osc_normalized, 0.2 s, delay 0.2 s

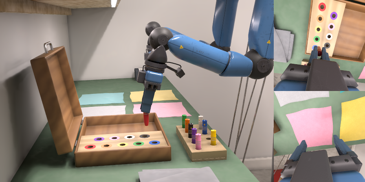R 398 -340 161, 0 0 -100, 1 -100 0, 94. L 495 215 160, 26 0 -97, 0 -100 0, 16. Base. Camera 583 1243 449, -6 -97 -22, -100 7 -4

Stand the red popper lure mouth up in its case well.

[0.000, 0.000, 0.000, 0.000, 0.000, 0.000, -1.00, 0.261, 0.025, 0.001, 0.000, 0.000, 0.000, 0.75, 0.000, 0.000, 0.000]
